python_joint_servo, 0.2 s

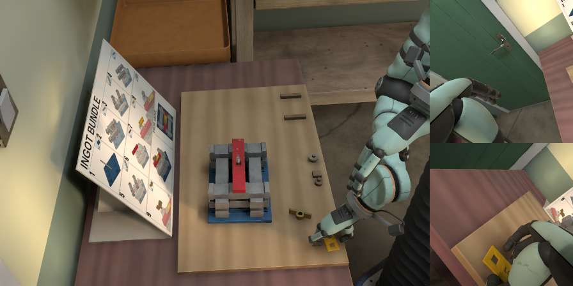R joints 12 13 -37 98 12 -97 95, 413 -134 11, 0 -1 -100, 92 -40 0, 24, tips 13 14 90, 14 65 91, 5 37 63. L joints 120 35 -94 99 105 -85 118, 468 -35 403, 0 0 -100, -100 0 0, 81, tips 13 10 103, 18 -89 104, 3 -90 105. Torso joints 352. Base. Camera 885 228 962, -33 -59 -74, -84 54 -5
right.servo_j([0.202, 0.232, -0.647, 1.704, 0.213, -1.695, 1.658])
right.gripper.move(0.024)
right.move_thumb(0.013, 0.014, 0.090)
right.move_index(0.014, 0.065, 0.091)
right.move_middle(0.005, 0.037, 0.063)
left.servo_j([2.089, 0.606, -1.639, 1.731, 1.840, -1.482, 2.054])
left.gripper.move(0.081)
left.move_thumb(0.013, 0.010, 0.103)
left.move_index(0.018, -0.089, 0.104)
left.move_middle(0.003, -0.090, 0.105)
torso.move(0.352)
base.move(0.000, 0.000, 0.000)

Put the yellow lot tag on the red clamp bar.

right.servo_j([0.202, 0.233, -0.648, 1.702, 0.214, -1.693, 1.658])
right.gripper.move(0.018)
right.move_thumb(0.014, 0.018, 0.090)
right.move_index(0.014, 0.060, 0.091)
right.move_middle(0.005, 0.036, 0.063)
